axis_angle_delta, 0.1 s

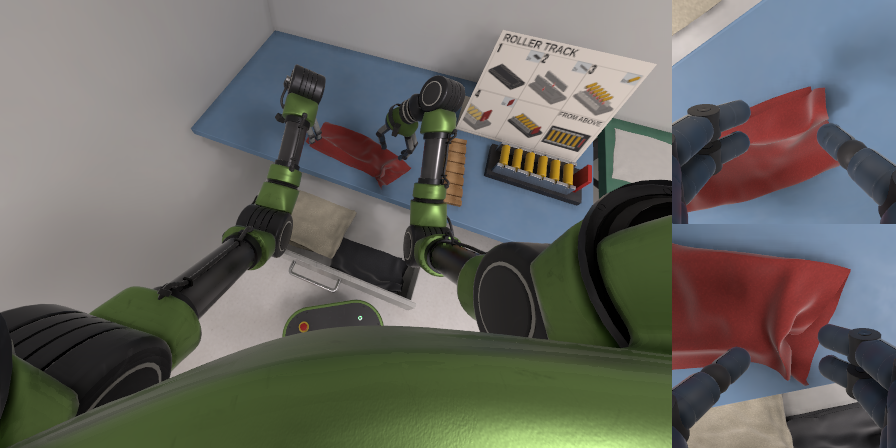R 593 -267 902, 2 -1 -100, -64 -77 0, 45, tips 0 -31 146, 12 30 147, -12 31 147. L 705 -14 903, 7 -9 -99, 92 38 3, 44, tips 0 31 146, 12 -30 147, -12 -30 147. Base. Head -9 66. Camera 94 -10 1523, 40 -6 -91, -15 -99 0

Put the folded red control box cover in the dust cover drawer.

right position: 3.3 1.0 -0.6; rotation: 0.03 0.03 1.00 2.0; gripper: 4.7; thumb: 0.0 -0.2 0.0; index: 0.0 0.1 0.0; middle: 0.0 0.1 0.0
left position: -0.6 -1.1 -0.3; rotation: -0.14 0.48 0.87 4.6; gripper: 4.5; thumb: 0.0 0.1 0.0; index: 0.0 0.1 0.0; middle: 0.0 0.0 0.0
base: 0.0 0.0 0.0
